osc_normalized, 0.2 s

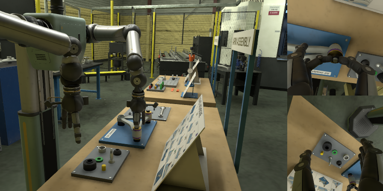R 374 -371 148, -1 0 -100, -71 71 1, 126, tips 0 -75 145, 23 74 147, 0 74 147, -23 74 147. L 532 -80 78, 0 -1 -100, 21 -98 1, 14, tips 0 17 128, 23 -77 145, 0 -14 130, -23 -77 145. Base. Camera 857 -1073 499, -28 93 -24, 96 29 3

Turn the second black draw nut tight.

[0.000, 0.000, 0.000, 0.000, 0.000, 0.000, -1.00, 0.000, 0.000, 0.000, 0.000, 0.000, 0.000, 0.000, 0.000, 0.000, 0.000, 0.000, 0.000, -0.001, 0.004, 0.000, 0.005, 0.005, -0.647, 1.00, 0.000, 0.000, 0.000, 0.000, 0.000, 0.000, 0.000, 0.000, 0.000, 0.000, 0.000, 0.000, 0.000, 0.000, 0.000]
